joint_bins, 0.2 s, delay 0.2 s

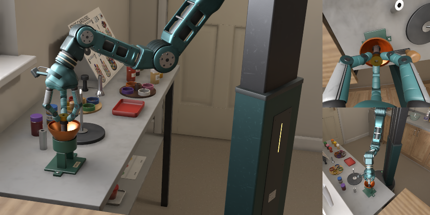R joints -66 32 84 9 -77 168, 281 490 166, 0 0 -100, -20 -98 0, 23, tips 0 -19 152, 17 10 152, -17 10 152. Torso joints 751. Base. Camera -842 1385 774, 59 -71 -38, -76 -65 4

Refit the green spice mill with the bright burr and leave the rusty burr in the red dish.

136 134 117 171 115 64 43 128 128 128 128 128 127 128 128 128 128 128 128 128
